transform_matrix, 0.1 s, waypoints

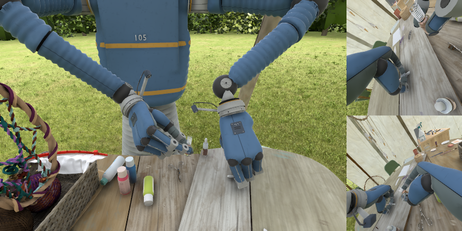R 588 176 127, 15 85 -50, 99 -17 0, 0, tips 19 60 195, 32 97 200, 11 72 102, -18 68 91. L 617 356 6, 1 26 -97, -100 3 0, 1, tips 29 -54 175, 33 -91 178, 11 -69 105, -19 -66 93. Camera 1086 128 491, -89 2 -46, 3 100 -2
right matrix: 0.083 0.985 0.150 0.588 0.493 -0.172 0.853 0.176 0.866 0.003 -0.500 0.127; gripper: 0.000; thumb: 0.019 0.060 0.195; index: 0.032 0.097 0.200; middle: 0.011 0.072 0.102; ring: -0.018 0.068 0.091
left matrix: -0.032 -0.999 0.012 0.617 -0.965 0.035 0.258 0.356 -0.258 -0.004 -0.966 0.006; gripper: 0.001; thumb: 0.029 -0.054 0.175; index: 0.033 -0.091 0.178; middle: 0.011 -0.069 0.105; ring: -0.019 -0.066 0.093

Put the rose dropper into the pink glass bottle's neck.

right matrix: 0.114 0.985 0.132 0.588 0.478 -0.171 0.862 0.176 0.871 -0.035 -0.490 0.127; thumb: 0.031 0.087 0.186; index: 0.035 0.065 0.187
left matrix: -0.033 -0.999 0.005 0.617 -0.967 0.034 0.252 0.356 -0.252 0.003 -0.968 0.026; gripper: 0.000; thumb: 0.031 -0.060 0.173; index: 0.034 -0.085 0.175; middle: 0.011 -0.071 0.101; ring: -0.019 -0.068 0.090
